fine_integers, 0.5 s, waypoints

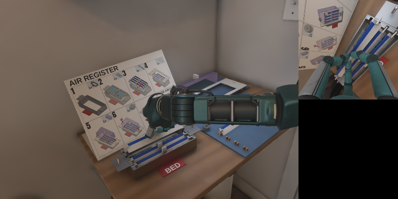R 427 247 100, 49 6 -87, -86 -11 -49, 7, tips 0 -4 150, 14 8 152, -12 7 152. Base. Camera -96 422 525, 83 -27 -49, -37 -92 -12
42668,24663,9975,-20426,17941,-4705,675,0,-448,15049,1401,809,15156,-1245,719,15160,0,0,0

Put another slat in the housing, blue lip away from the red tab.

42743,24607,8334,-20385,18002,-4644,0,0,68,14759,-799,-91,13859,950,-78,13780,-3,0,2
